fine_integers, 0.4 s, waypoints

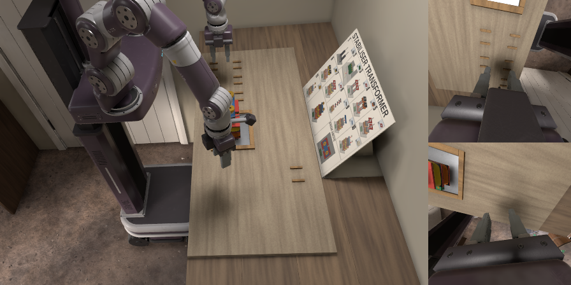R 357 -350 170, -1 0 -100, 45 -89 -1, 40. L 356 101 171, 0 -1 -100, -100 3 0, 40. Base. Camera 411 -958 1007, -7 62 -78, 100 1 -9
35673,-35024,17012,-30503,-7262,93,3995,35647,10141,17051,21812,-22585,96,3997,0,0,0

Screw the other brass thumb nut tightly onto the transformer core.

35681,-35034,17007,-30515,-7229,110,3995,35513,10756,16977,21844,-22598,24,3997,-6,-4,-1
